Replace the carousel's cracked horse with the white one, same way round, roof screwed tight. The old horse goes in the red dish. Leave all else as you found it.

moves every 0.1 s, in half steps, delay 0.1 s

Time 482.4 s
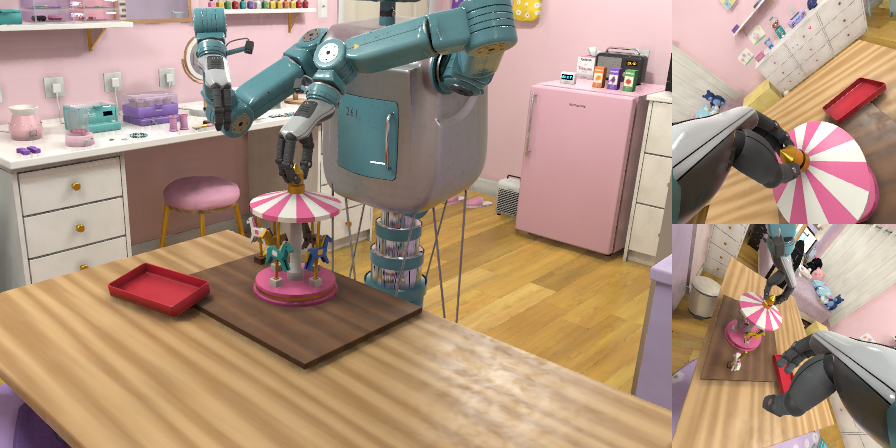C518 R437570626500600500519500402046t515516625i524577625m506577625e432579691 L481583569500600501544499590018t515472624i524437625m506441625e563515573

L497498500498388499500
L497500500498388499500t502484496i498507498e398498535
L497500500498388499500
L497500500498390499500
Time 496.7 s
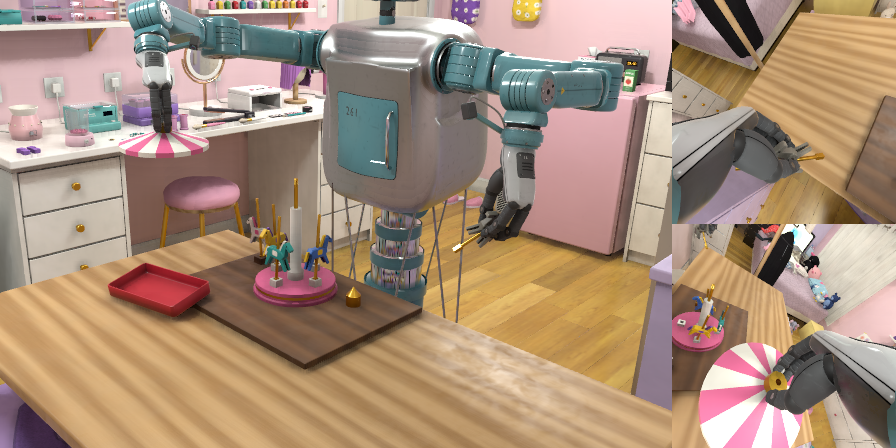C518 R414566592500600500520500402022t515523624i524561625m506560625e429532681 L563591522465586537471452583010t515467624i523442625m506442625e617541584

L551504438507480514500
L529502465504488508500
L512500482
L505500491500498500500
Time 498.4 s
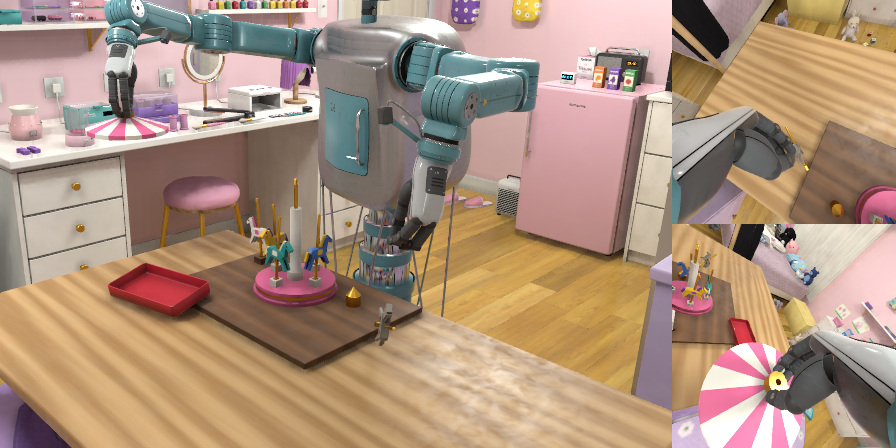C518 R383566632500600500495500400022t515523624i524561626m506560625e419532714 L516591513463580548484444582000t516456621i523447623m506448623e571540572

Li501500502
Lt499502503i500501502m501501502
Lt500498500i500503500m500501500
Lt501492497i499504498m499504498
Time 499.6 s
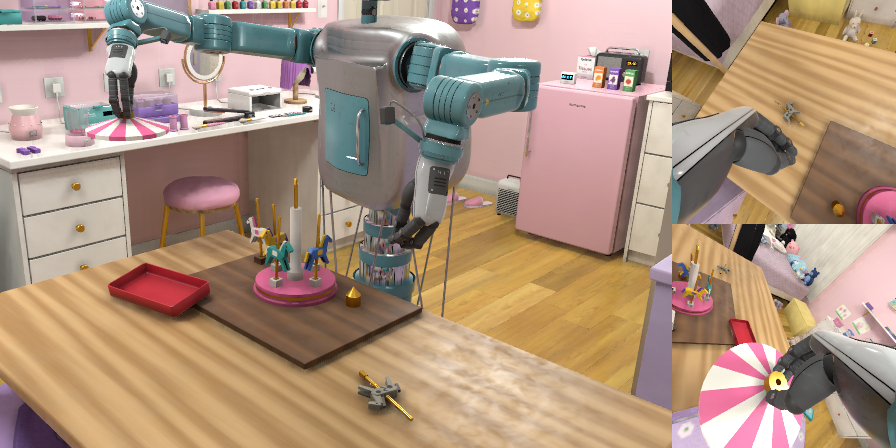C518 R387566626500600500499500400022t515524624i524561626m506560625e420532710 L523592512462580546482444581000t515456623i523449625m506450625e576540572

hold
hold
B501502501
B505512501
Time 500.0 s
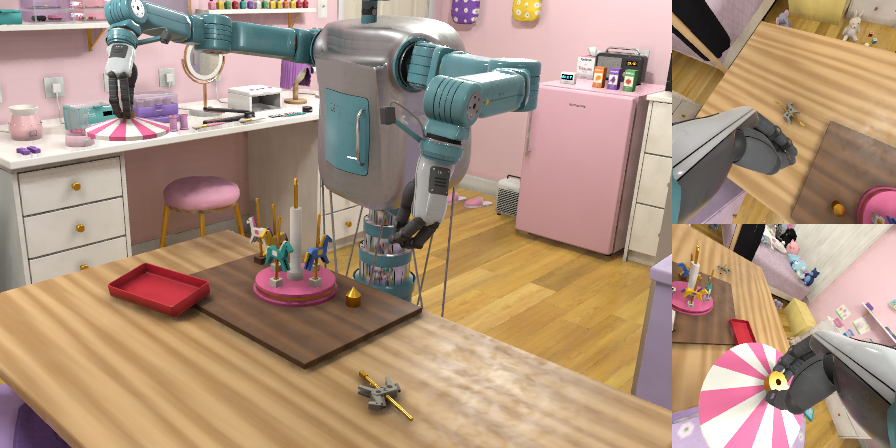C518 R387566626500600500499500400022t515523624i524561626m506560625e420532710 L523591512462580546482444581000t515456623i523449625m506450625e576540572

B512525500
B518536500
Ri497487495m500492497 B520540500
B518535500
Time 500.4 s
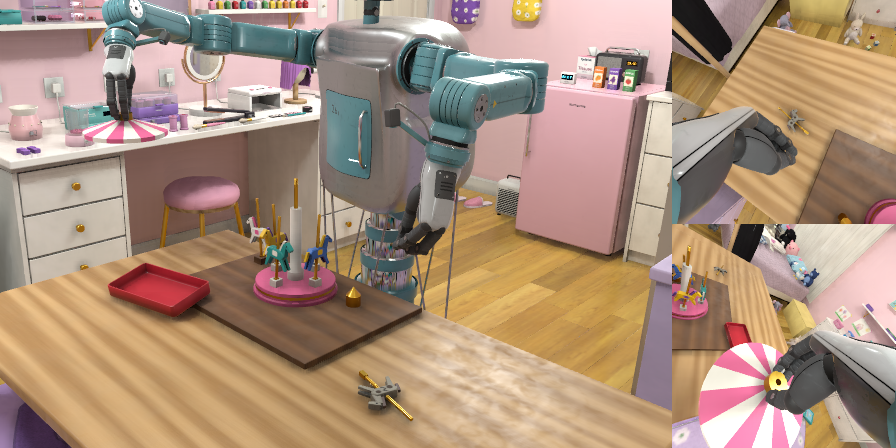C518 R388566616500600500499500400022t515523624i524561626m506560625e421532699 L525591502462580546482445581000t515456623i523449625m506450625e578540562

B511523500
hold
hold
hold
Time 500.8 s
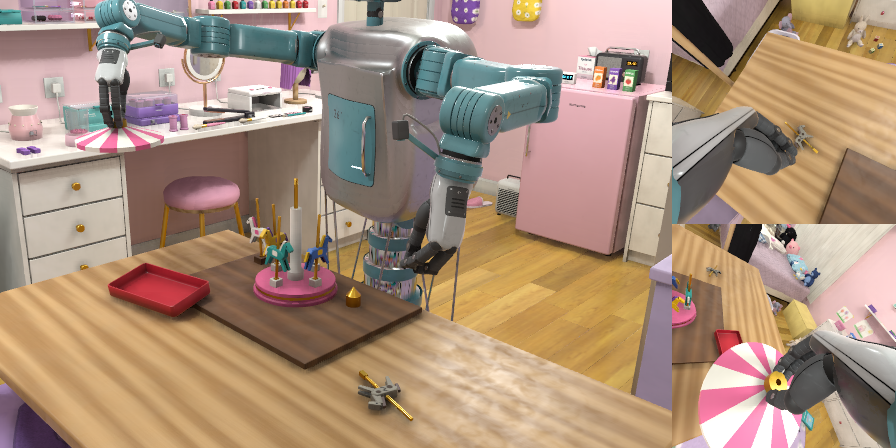C518 R389566603500600501499501400022t515524624i523561625m506560626e422532687 L526592489462580547482444581000t515456623i523449625m506450625e579540550

hold
hold
hold
hold
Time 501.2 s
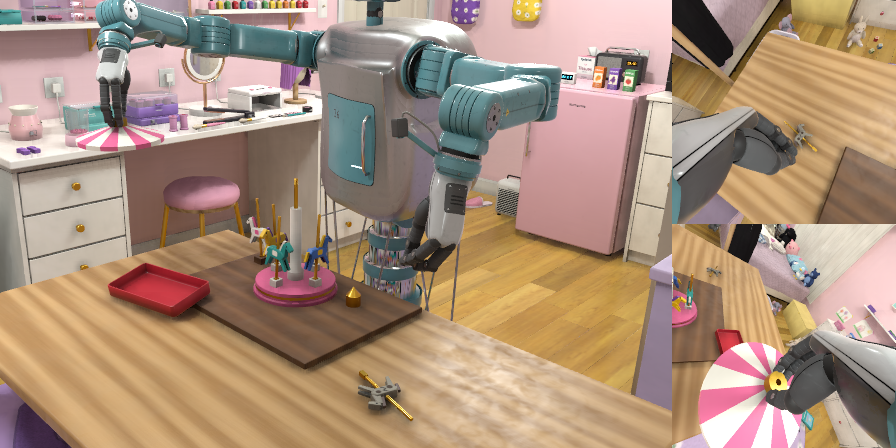C518 R389566604500600500499500400022t515524624i523561625m506560626e422532688 L526592490462580546482444581000t515456623i523449625m506450625e579540551

hold
hold
L498506499496508499500t501488495i499506498m500506497
L495512496490518500500t501494498i499503499m500502498
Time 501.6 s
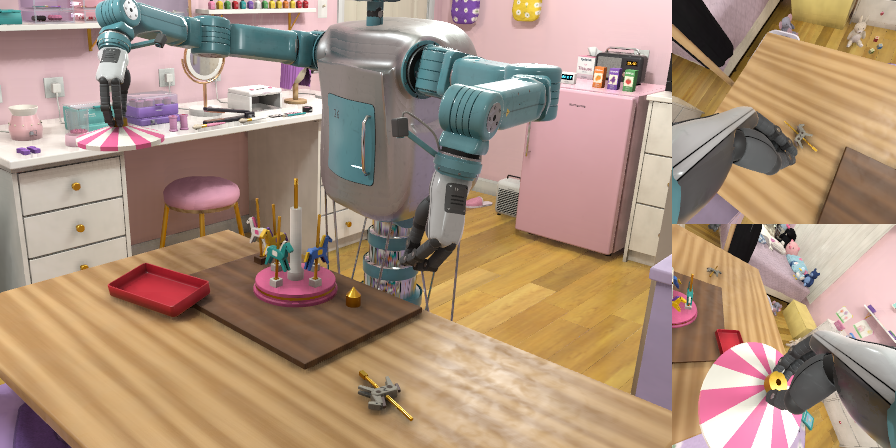C518 R389566604500600500499500400022t515524624i523561625m506560626e422532688 L526591490462580546482444581000t515456623i523449625m506450625e579540551

L491522492484532500500t500506500i500494500m500493500
L488530490477544499500t500505501i500496500m500495500
L486536489472552500500t500510501i501492500m500491501
L486538489470556501500t500505501i500496501m500496501
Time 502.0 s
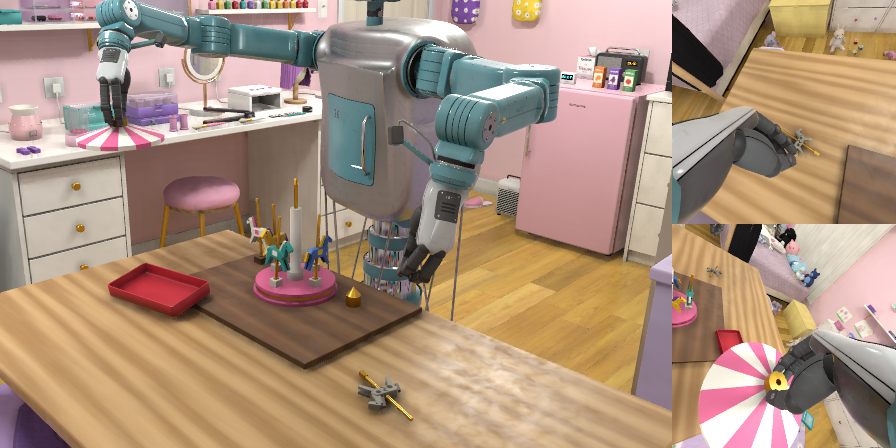C518 R389566604500600500499500400022t515524624i523561625m506560626e422532688 L525596489472585544500454589000t515459624i524446625m506446625e579541550

L486538489470556501500t500508500i500492500m500493500
L485538487470556499500t500503500i500498500m500498500
L486538489470556499500t500507500i500494500m500494500
L488538490470556501500t500502500i500498500m500498500
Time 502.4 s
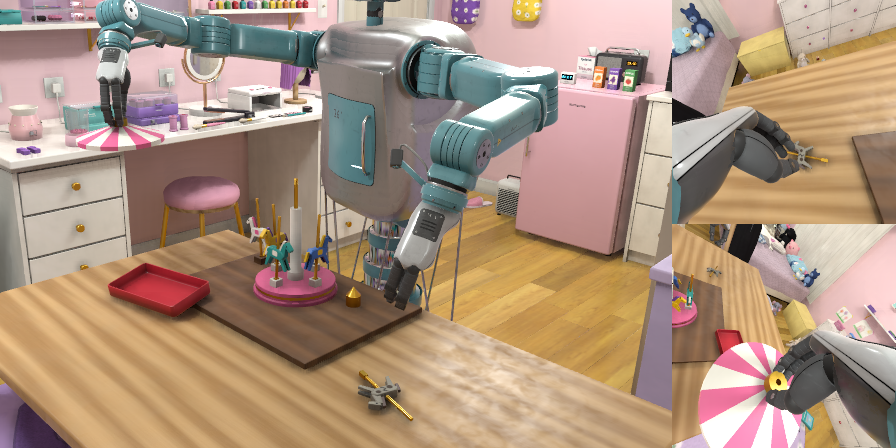C518 R389566604500600500499500400022t515524624i523561625m506560626e422532688 L522604486488593534536473589014t515467624i524438625m506439625e578543550

L488538490470556501500t500507500i500493500m500493500
L488538490470554499500t500502500i500498500m500498500
L488540490472554500500t500507500i500494500m500494500
L489544491473550501500t500502500i500498500m500498500
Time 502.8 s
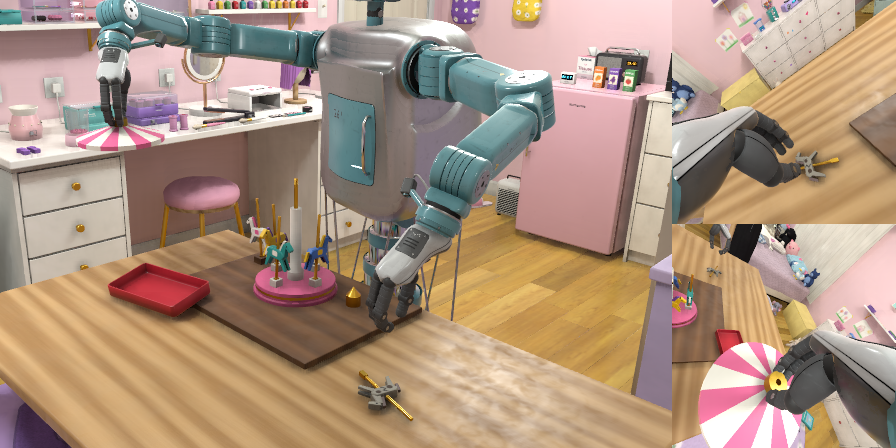C518 R389566604500600500499500400022t515524624i523561625m506560626e422532688 L520612483498599516569490572025t515473624i524433625m506433625e576545550

L492548494479538501500t500507500i500493500m500493500
L495550496486524499500t500511500i500489500m500489500
L498540499493512499500t500516500i500485500m500485500
L500526500t500514500i500487500m500487500
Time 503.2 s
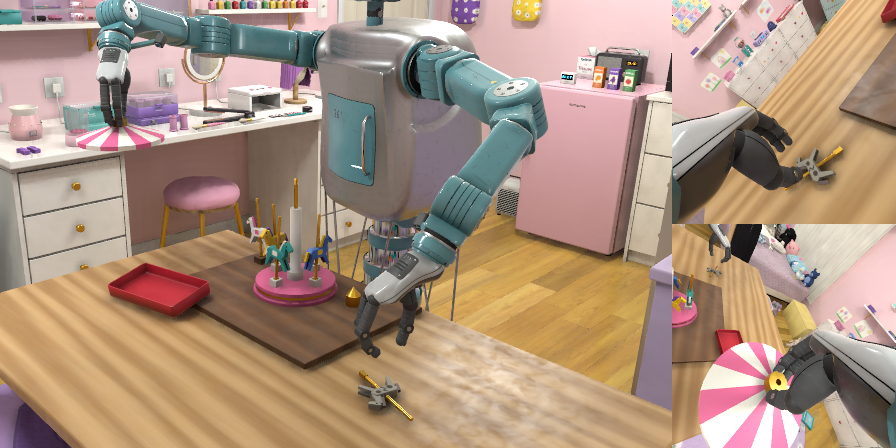C518 R389566604500600500499500400022t515524624i523561625m506560626e422532688 L518622481500600501586499550040t515480624i524425625m506425625e573549549

L500514500m500492500
L500508500
hold
hold
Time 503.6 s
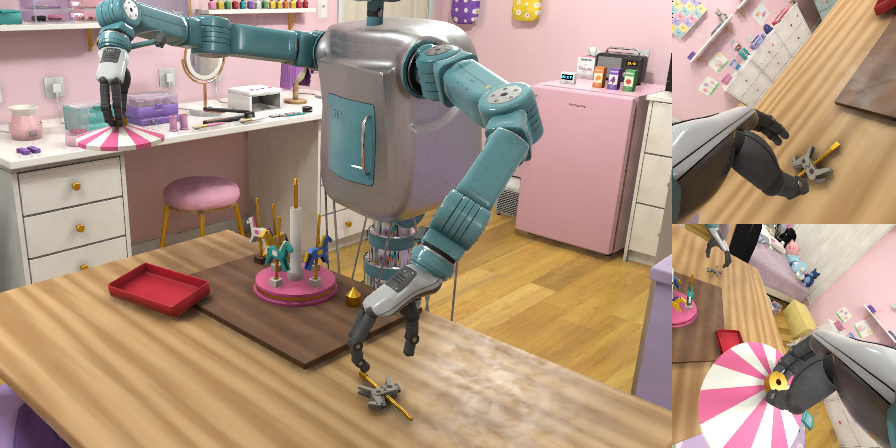C518 R389566604500600500499500400022t515524624i523561625m506560626e422532688 L518626481500600500587500549066t515494624i524413625m506413625e571551549

hold
L500512500
L502526501e488504498
L500544503
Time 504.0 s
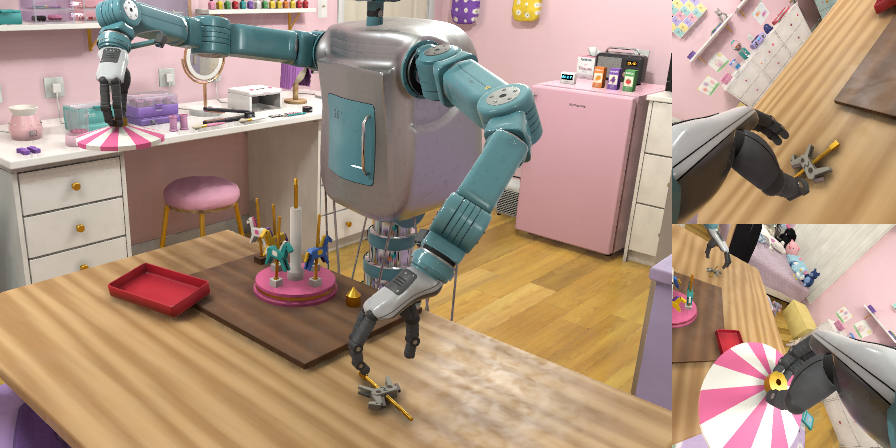C518 R389566604500600500499500400022t515524624i523561625m506560626e422532688 L518628481500600500587500549067t515494624i524413625m506412625e571551549

L500552503
L502552501
L500540500
L500526500
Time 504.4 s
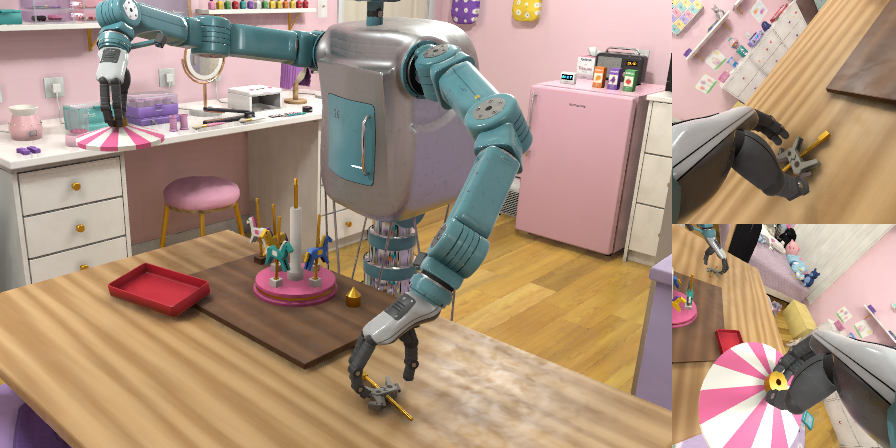C518 R389566604500600500499500400022t515524624i523561625m506560626e422532688 L518638481500600500587500549067t515494624i524413625m506412625e566556548

L502518501t500497500i500503500m500503500
Lt500494500i500505500m500505500e500514503
Rt501523493i498487496m500491496 Lm500505500
L500500500t500495500i500505500m500505500
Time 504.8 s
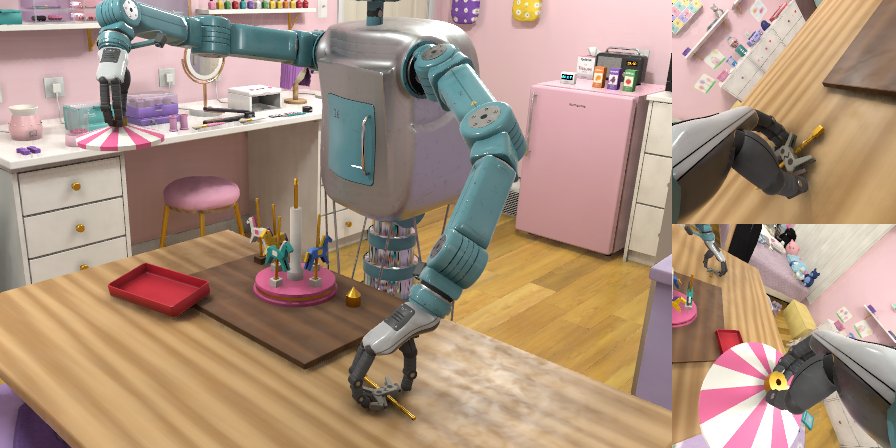C518 R389566604500600500499500400022t515524624i523561625m506560626e422532688 L518641482500600500587500549059t515490624i524416625m506416625e565559549

L498500499500502500500t500496500i500505500m500505500
Lt500496500i500505500m500505500
L500500500500500500500t500496500i500505500m500505500
L502500501t500501500i499500500m500505500
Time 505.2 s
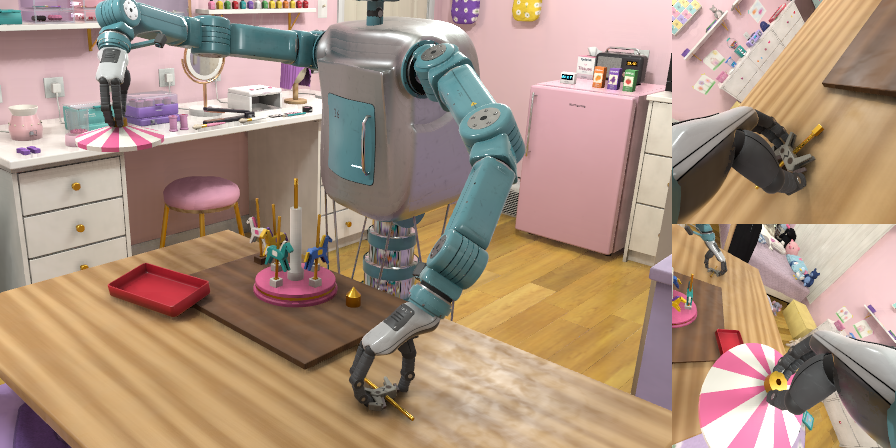C518 R389566604500600500499500400022t514524624i524561626m507561626e422532688 L518641481500600500588500548050t515486624i524421626m506421625e564560549

Lt500499500i500501500m500501500
Lt501492499i500503499m500502499
Lt501485498i500507499m500504498
Lt501483498i499508499m500507498
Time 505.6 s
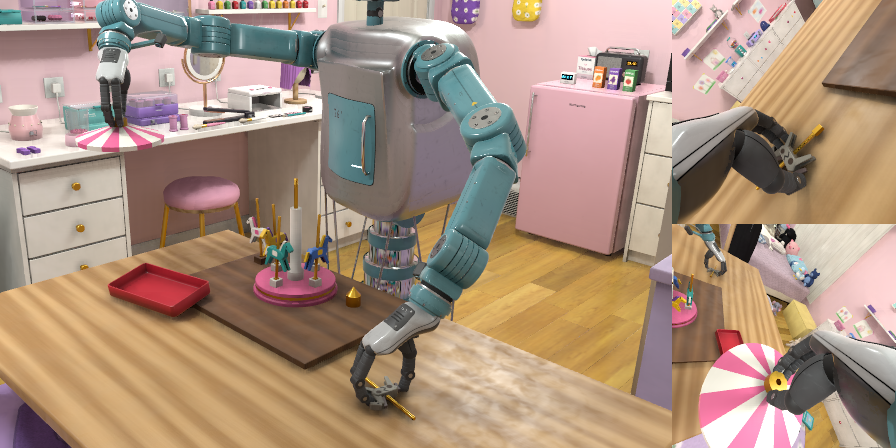C518 R389566604500600500499500400022t514524624i524561626m507561626e422532688 L518641482500600500588500548048t515486624i524423625m506423625e565560549

L500498500
L500494500t501484498i499509499m499509498
L497482500
L493466505
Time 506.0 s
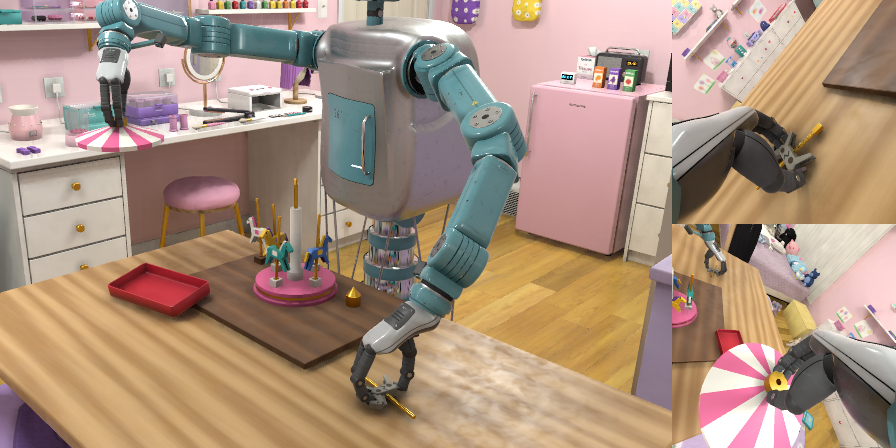C518 R389566604500600500499500400022t514524624i524561626m507561626e422532688 L518640482500600500587500548046t515485624i523423625m506423625e565559549

L484448510
L477432515500498500500
R499500502t503523493i498487495 L464428525500496500500
R496500505 L448434538503494500500
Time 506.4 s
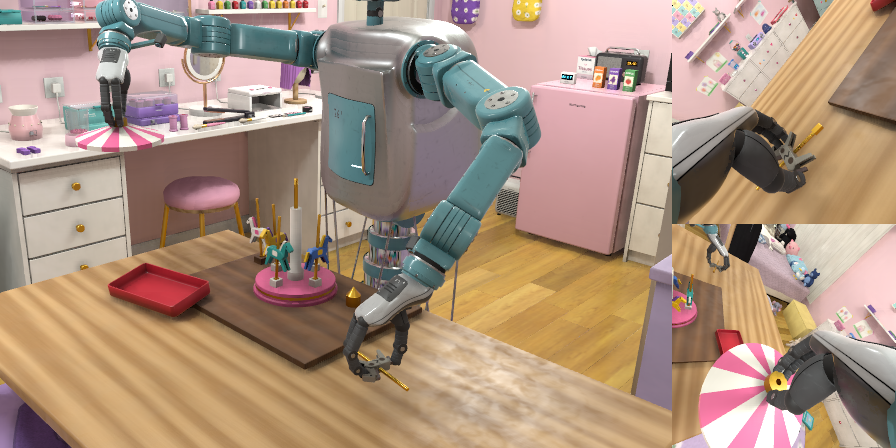C518 R389566604500600500499500400022t514524624i524561626m507561626e422532688 L515628484500600500587500549046t515485624i523424625m506424625e570552549

R494498511 L431444549503490500500
R489498517 L420454559503486500500
R485500524 L412458565503484500500
R483500527 L408462567504484501500
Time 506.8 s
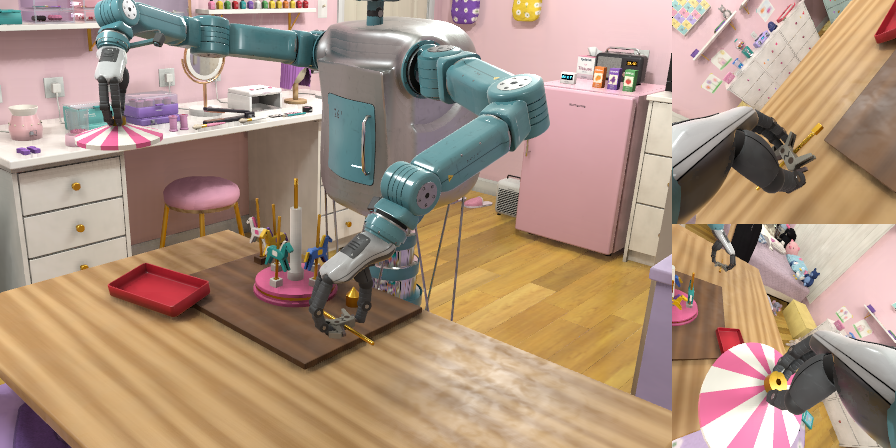C518 R387565607500600500499500400022t514524624i524561626m507561626e421532689 L500617495500600501583499556046t515485624i523424625m506424625e574547549

R481500529 L407464568504482501500
R479500532 L407470568503482500500
R481500529 L406474570503480500500
R484500526 L404480572503480500500
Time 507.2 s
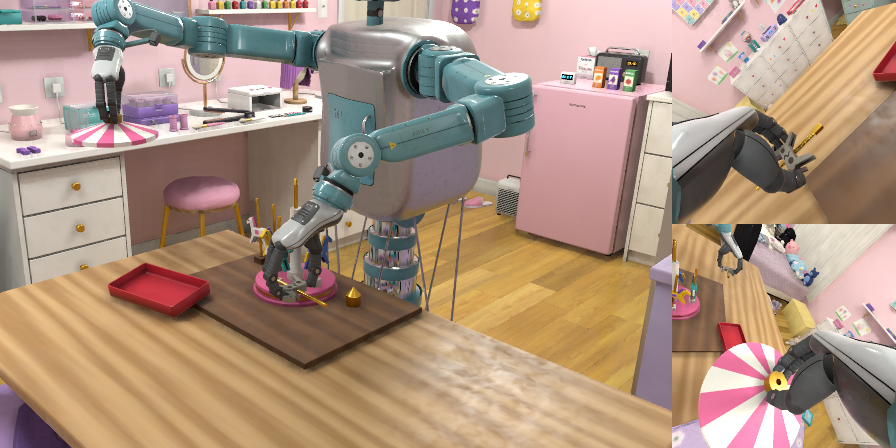C518 R383566613500600500499500400022t514524624i524561626m507561626e419533694 L481610510500600503576498565046t515485624i523424625m506424625e568545547

R489498519 L404484572504480501500t500484497
R491498514t504523493m499490496 L404486572504480501500e411496494
L407488571504478498500e405494499
R497500503 L404490572504478498500e398496507
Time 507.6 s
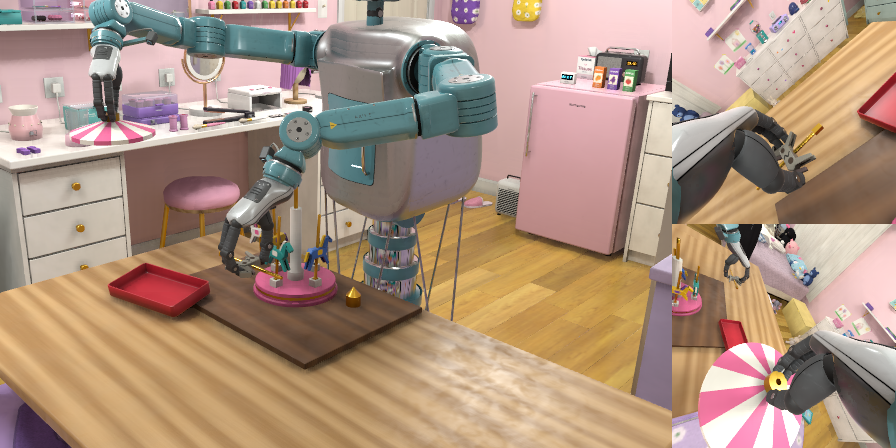C518 R381566616500600500499500400022t515524624i524561626m507561626e418533697 L464607523500600506567496575046t515485624i523424625m506424625e552546546

L404496572503478500500e392502514
L404502572503476500500e392504524
L404510572503476500500e388510535
L404514572504474501500e386512546
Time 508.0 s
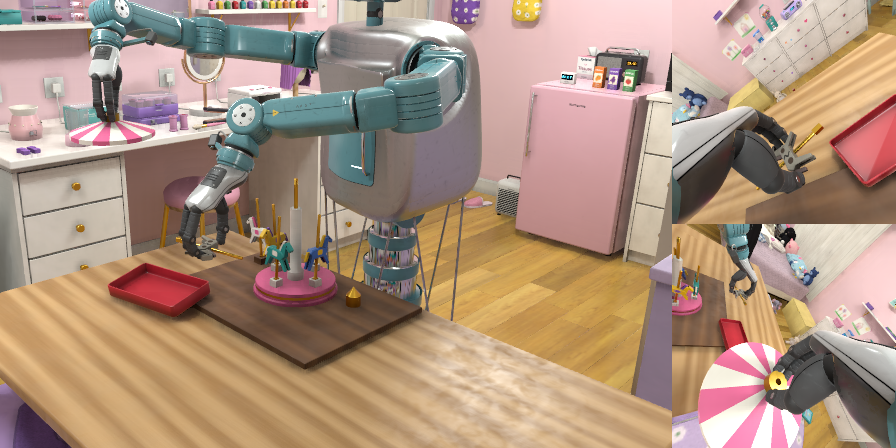C518 R381566617500600500499500400022t516524624i524562626m506560626e417533698 L441607540499600508551493586046t515485624i523424625m506424625e530545549

L406520570504474501500e388516557
L408522567503476500500e391518568
L420528559503480500500e407520571
L436536549503484500500
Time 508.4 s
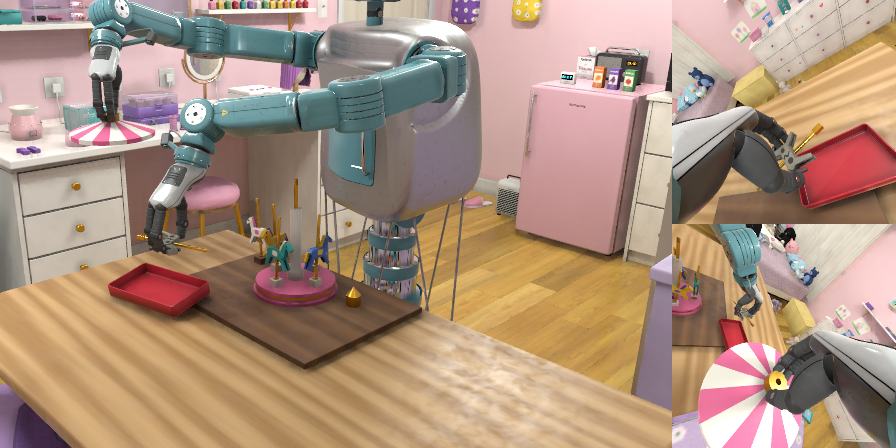C518 R381566617500600500499500400022t516524624i524562626m506560626e417533698 L422611555498599511535490593046t515485624i523424625m506424625e507548561

L455542533502490501500
L472546521
L484540510499498502500
L493528505
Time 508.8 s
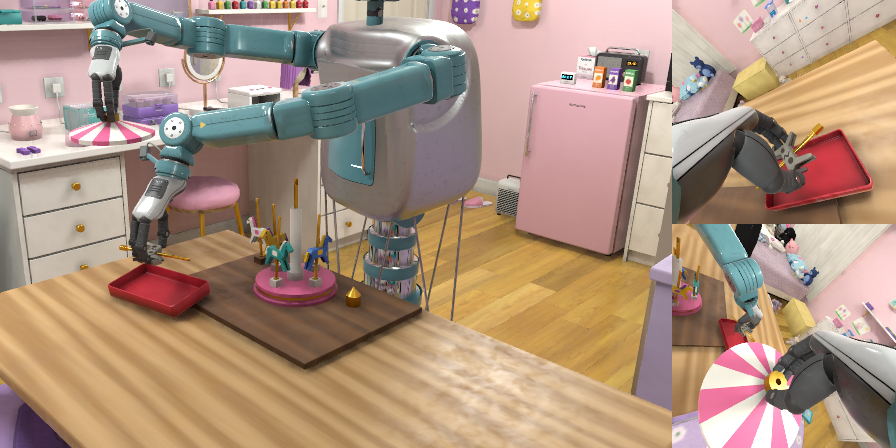C518 R381566617500600500499500400022t516524624i524562626m506560626e418533698 L414620561497599513529489595046t515485624i523424625m506424625e495554573

L496514502
hold
L500502500
hold
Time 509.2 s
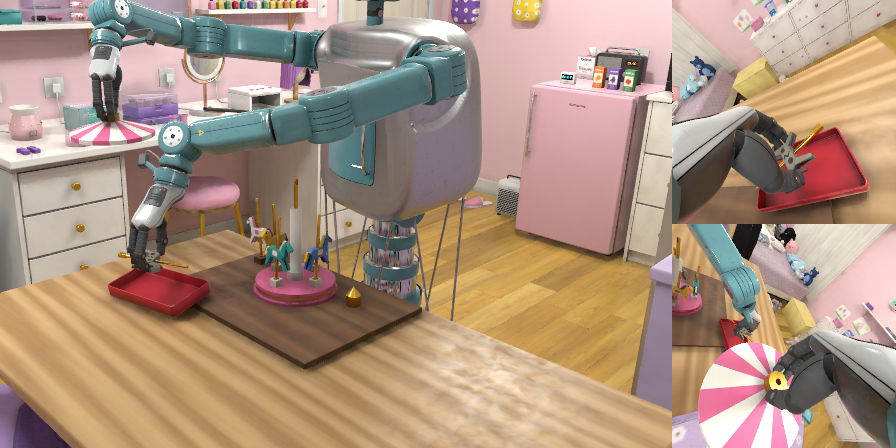C518 R381566617500600500499500400022t516524624i524562626m506560626e418533698 L413623561497599512529489595046t515485624i523424625m506424625e494556575

L500500500
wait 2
L500508500500502500500
L500518500502506501500
L502532501502510501500
L502540501502512501500
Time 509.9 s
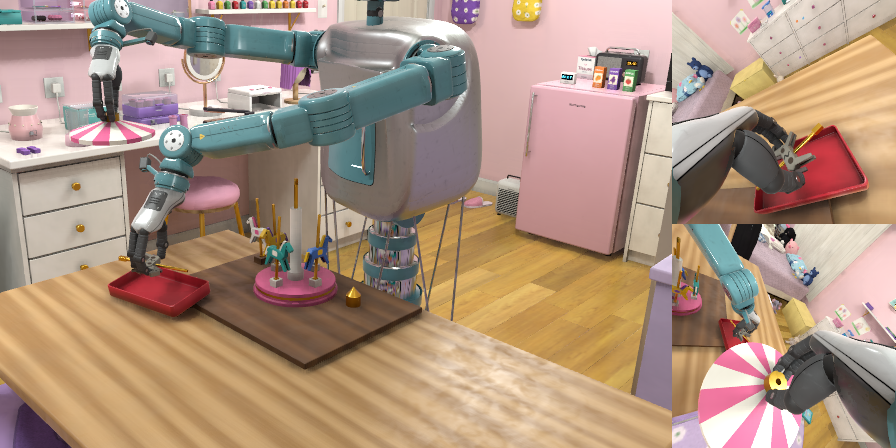C518 R381566617500600500499500400022t516524624i524562626m506560626e418533698 L413625562497599513532489594046t515485624i523424625m506424625e494557575

L500540500502510501500
L500532500
L500522500
L500514500t500488498i500505499m500506499
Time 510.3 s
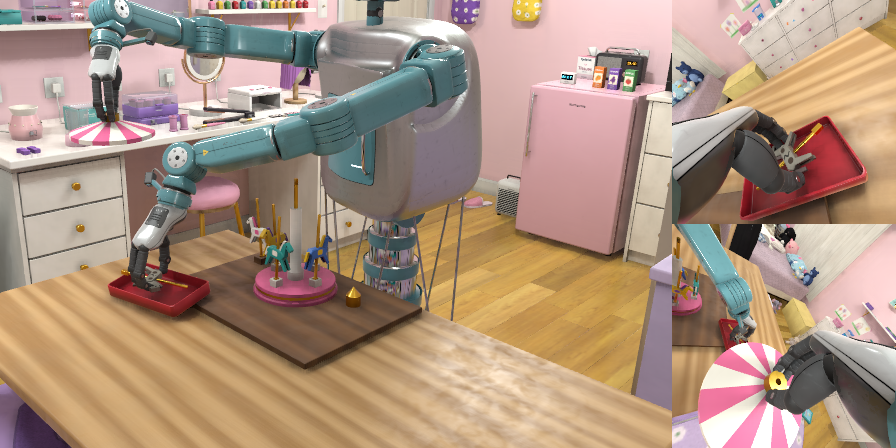C518 R381566617500600500499500400022t516524624i524562626m506560626e418533698 L413633562497599514537488592046t515485624i523424625m506424625e495561576

Lt500496500i500502500m500502500
Lt500501500i500499500m500499500
L500500500t500501500i500499500m500499500
Lt500501500i500498500m500498500
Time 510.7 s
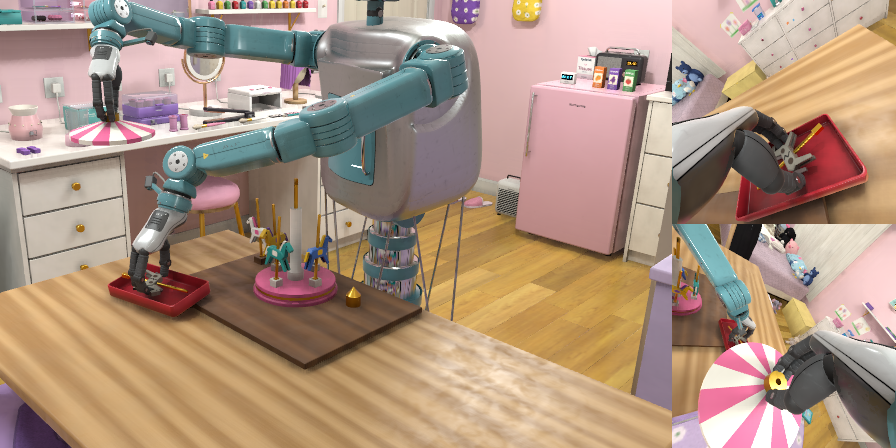C518 R381566617500600500499500400022t516524624i524562626m506560626e418533698 L413634562497599514537488592049t514487624i523423625m506422625e494563577

Lt500502500i500498500m500498500
Lt500504500i500496500m500496500
Lt500503500
Lt500501500
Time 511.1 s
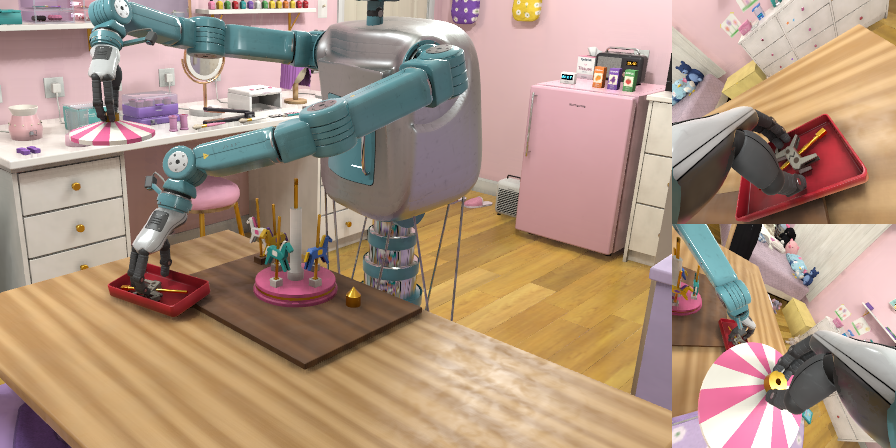C518 R381566617500600500499500400022t516524624i524562626m506560626e418533698 L413634562497599514537488592055t514489624i523420625m507419625e494563577

Lt501499500
hold
Li501499500
L500496500
L501490498
L503476500t500499500i500501500
L506460499498502499500e507472479
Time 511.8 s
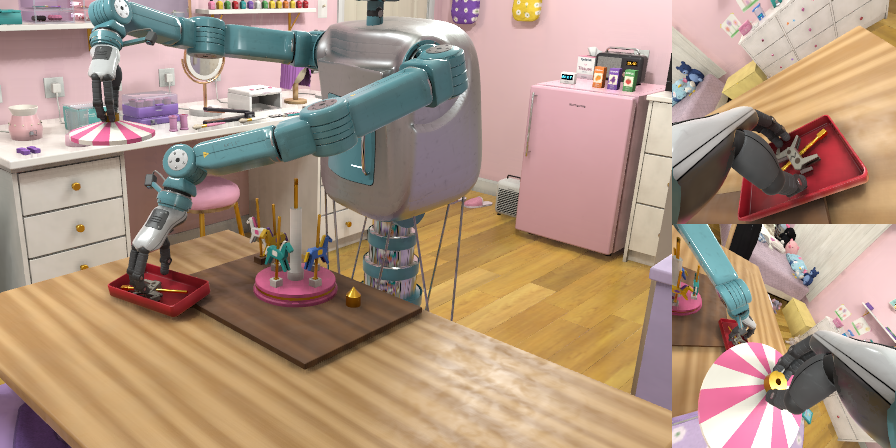C518 R381566617500600500499500400022t516524624i524562626m506560626e418533698 L413633562497599514537488592056t515489624i524418625m507418625e495562576

L511442506497504497500
L517428517495506493500t500494500i500502500m500503500
L524422530492508491500t500498500i500502500m500502500
L531422547489512488500t500495500i500505500m500505500
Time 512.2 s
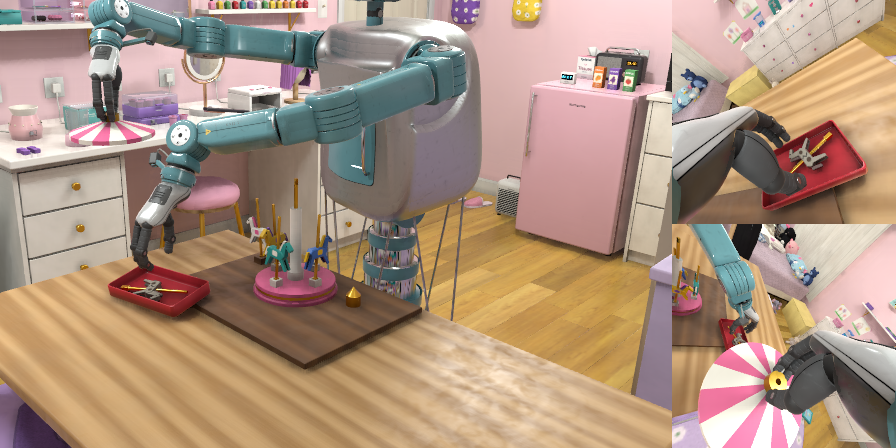C518 R381566617500600500499500400022t516524624i524562626m506560626e417533698 L416620564500599511539490591052t515486624i524419625m506419625e497555571

L536428566486516486500t500496500i500505500m500505500e503450490
L539436579483520483500t500496500i500505500m500505500e490450502
Rt501523493i497486495 L540442590481522479500t500496500i500505500m500505500
L541446598479522478500t500496500
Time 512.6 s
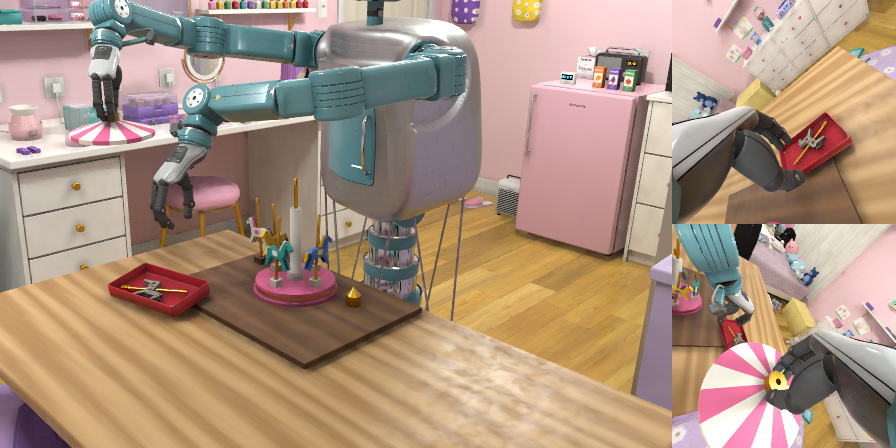C518 R381566617500600500499500400022t516524624i524562626m506560626e418533698 L424606577510600499550496587042t515482624i524425625m506425625e498545568

L538452599478524477500t500496500i500503500m500504500
L534462593476526475500t500499500i500501500m500501500
L527476587473528473500t500494499i500504499m500503499
L519490581470532470500t499500500i500501500m500501500e454480568
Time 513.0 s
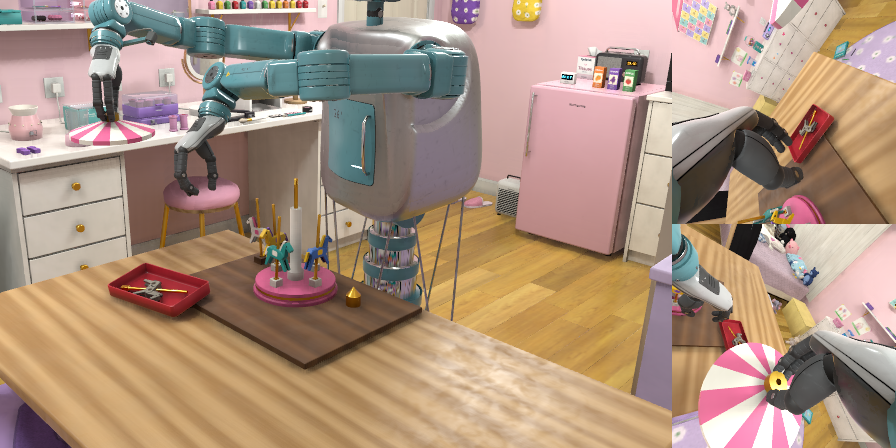C518 R381566617500600500499500400022t515524624i523562626m506560626e417533698 L432596596523595479564501577035t515478624i524429625m506429625e492539575

L513498573470534470500t500495499i500502500m500503499e456476575
L510504563472532471500t500501501i500500501m500500501e464494569
L507506548478526477500t500497500i500501500m500501500e474516551
L504506532484516484500t500501500i500499500m500499500e483522533
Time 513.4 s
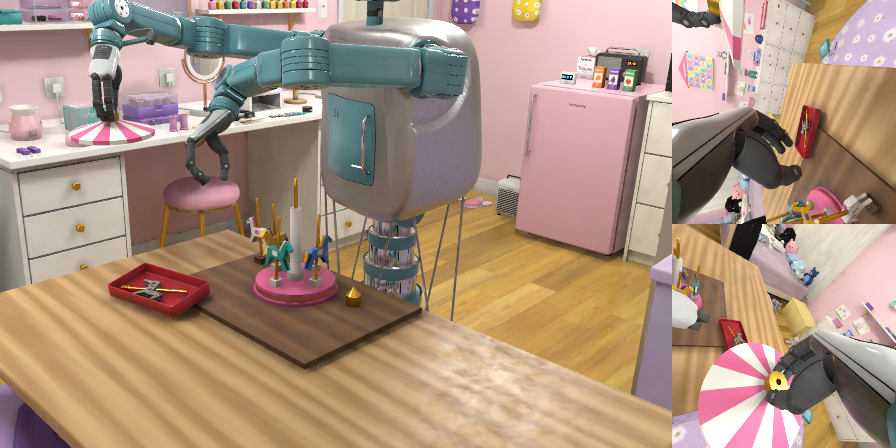C518 R381566617500600500499500400022t515524624i523562626m506560626e418533698 L436596609533582453580501560030t515475624i524431625m506431625e484535589

L502502517491510492500t500501500i500499500e492518516
L501500508495504496500i500499500e498514506
Le499512502
Li500501500
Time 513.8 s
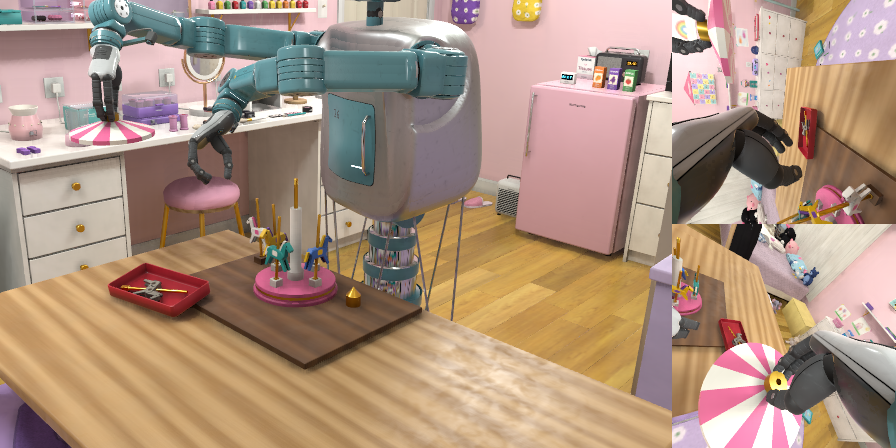C518 R381566617500600500499500400022t515524624i523562626m506560626e417533698 L436596612535577446584500555031t515476624i524430625m506430625e481539594

L500500500
hold
hold
B499499501
B496497511
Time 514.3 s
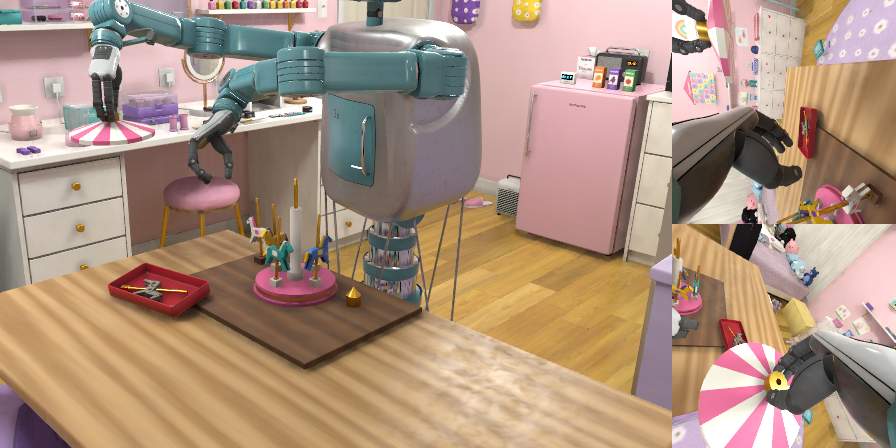C518 R381566617500600500499500400022t515524624i523562626m506560626e417533698 L436596612535577446584500555031t515476624i524431625m506430625e481540594

B491492528
B485487545
B481485555
B481485555
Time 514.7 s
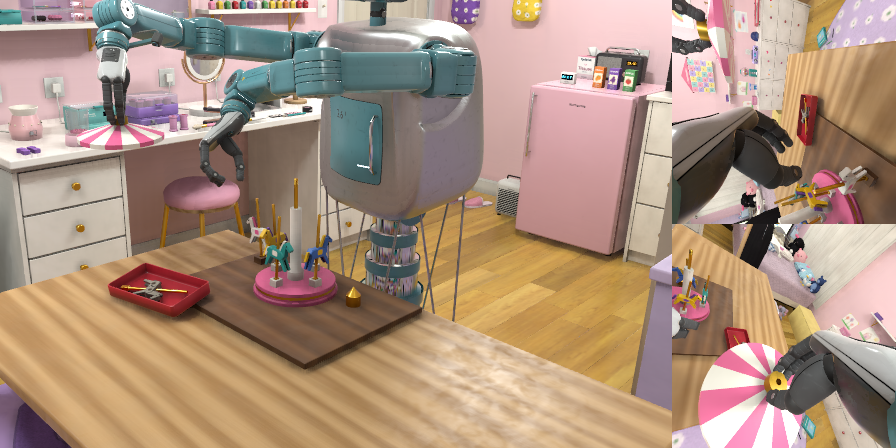C518 R390566607500600500509500400022t515524624i523562626m506561626e418534693 L445596608540577450578500563031t515476624i524431625m506430625e490540595

B484487546
B490492530
hold
R498500499
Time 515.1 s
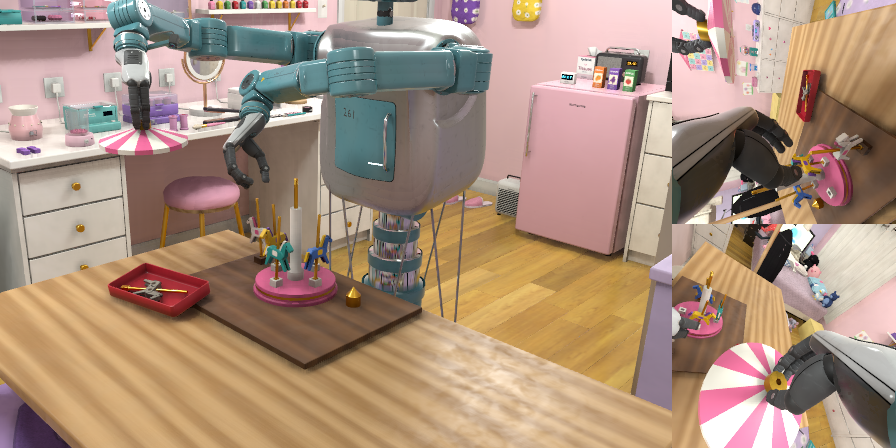C518 R403566598500600500521500402022t515524624i523562626m506561626e420533685 L457596606546577455570500572031t515476624i524431625m506430625e505540597

hold
hold
hold
hold
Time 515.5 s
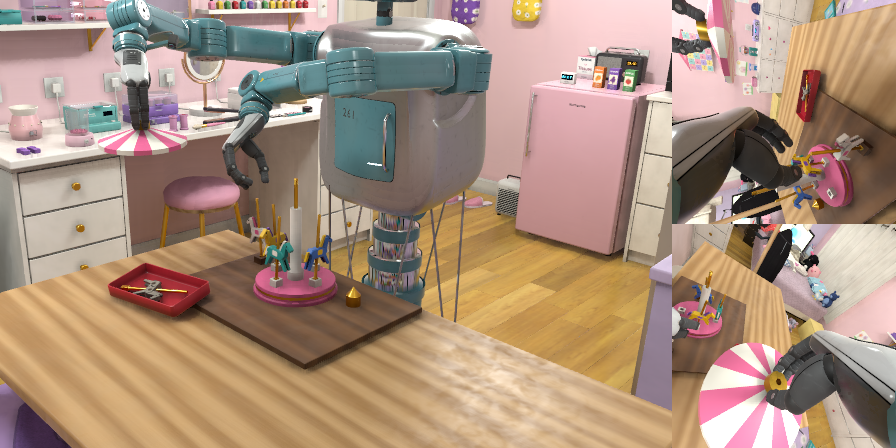C518 R402566598500600500520500402022t515524624i523562626m506561626e420533685 L457596605546577455570500571031t515476624i524431625m506430625e505540597

hold
L500514500e501520498
L500532500e501542498
L500556500e503564500
L500572497e505576504
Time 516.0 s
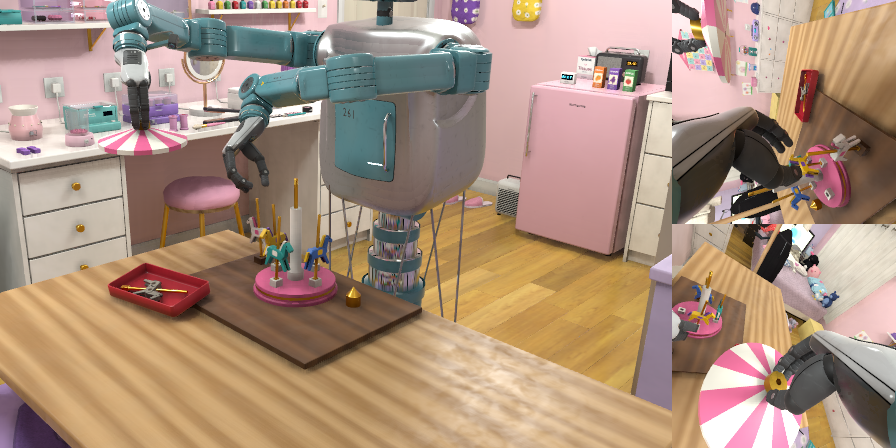C518 R402566598500600500520500402022t515524624i523562626m506561626e420533685 L457599605546577455570500571031t515476624i524431625m506430625e505544597

L500578497e508580509
L500576500e510578513
L502568501e510566513
L500556500e510556513
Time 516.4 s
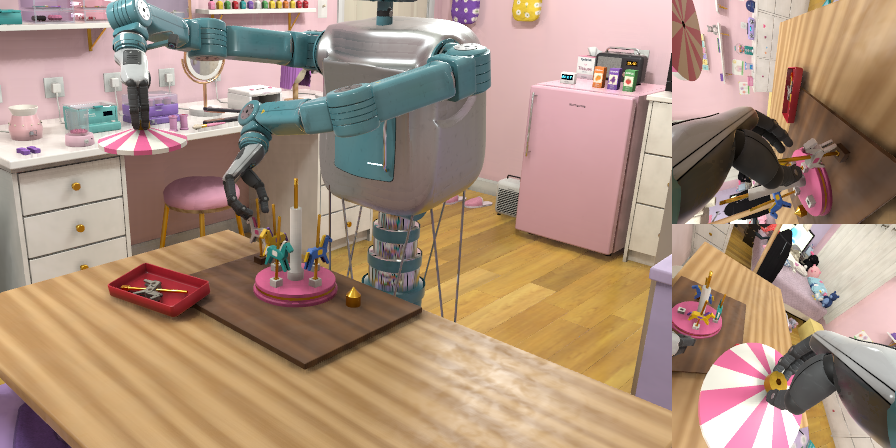C518 R402565598500600500520500402022t515524624i523562626m506561626e420533685 L457614605546577455570500572031t515476624i524431625m506430625e506560599

Rt503522493 L500538500e508540512
L502524501500500500500t500497500i500503500m500502500e506526508
L500512500t500495500i500505500m500504500
Li500505500
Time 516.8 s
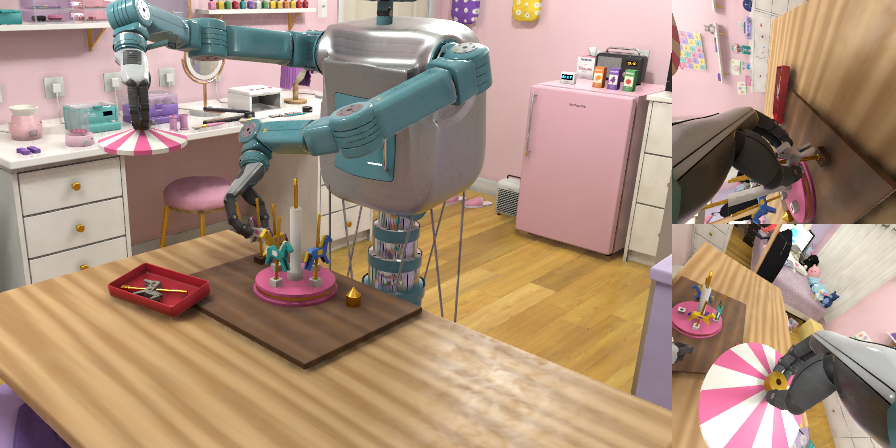C518 R402565598500600500520500402022t515524624i523562626m506560626e420533685 L457623605546577455570500572030t515476624i524432625m506430625e508569601

Lt500496500i500505500m500504500
Lt500496500i500505500m500504500
Lt500496500i500505500m500504500
Lt500496500i500505500m500504500
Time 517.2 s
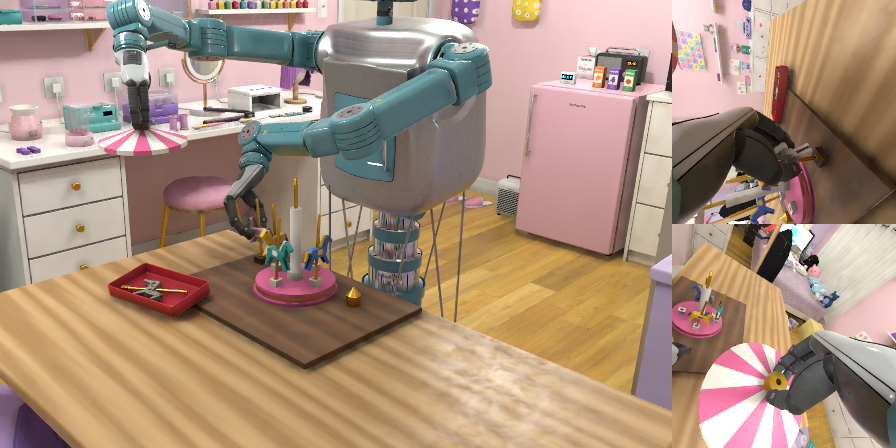C518 R402566598500600500520500402022t515524624i523562626m506560626e420533685 L457624605546577455570500572018t515470624i524438625m506436625e508569601

Lt500496500i500505500m500504500
Lt500501500i500501500m500504501
Lm500504500
Lt500497499i499503499m500500499
